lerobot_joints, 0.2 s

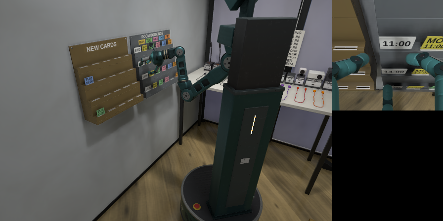R joints -42 39 129 37 -91 127, 429 415 1019, 57 58 -57, 42 -81 -41, 68, tips 0 -43 152, 37 21 152, -36 21 152. Torso joints 480. Base. Camera -862 534 1367, 87 -17 -46, -19 -98 -1
{"j1.pos": -42.1, "j2.pos": 39.5, "j3.pos": 128.9, "j4.pos": 37.1, "j5.pos": -90.8, "j6.pos": 126.8, "grip.pos": 46, "thumb_x.pos": 0.0, "thumb_y.pos": -42.6, "thumb_z.pos": 152.5, "index_x.pos": 36.8, "index_y.pos": 21.2, "index_z.pos": 152.4, "middle_x.pos": -36.3, "middle_y.pos": 21.0, "middle_z.pos": 152.1, "t1.pos": 479.7, "forward.pos": 0.0, "left.pos": 0.0, "turn_left.pos": 0.0}

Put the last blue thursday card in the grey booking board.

{"j1.pos": -51.7, "j2.pos": 39.6, "j3.pos": 128.3, "j4.pos": 27.9, "j5.pos": -89.3, "j6.pos": 128.2, "grip.pos": 46, "thumb_x.pos": 0.0, "thumb_y.pos": -42.7, "thumb_z.pos": 152.4, "index_x.pos": 37.4, "index_y.pos": 21.5, "index_z.pos": 152.4, "middle_x.pos": -36.1, "middle_y.pos": 20.8, "middle_z.pos": 152.0, "t1.pos": 479.7, "forward.pos": 0.0, "left.pos": 0.0, "turn_left.pos": 0.0}
